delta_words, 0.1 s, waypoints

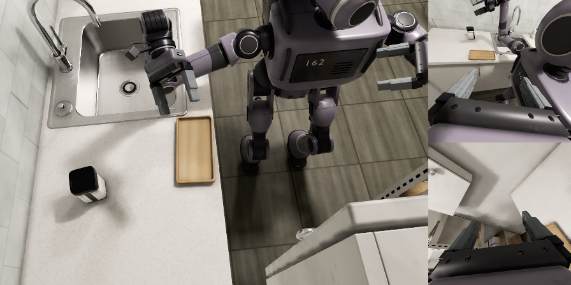R -102 706 440, 28 37 -88, -77 64 2, 94. L 414 709 539, -88 44 16, 19 1 98, 94. Camera 1063, -2 90 43, 100 2 0

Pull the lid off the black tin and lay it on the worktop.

R left 22 down 8 near 26 tipaway 3 cw 4 tipright 1 L right 0
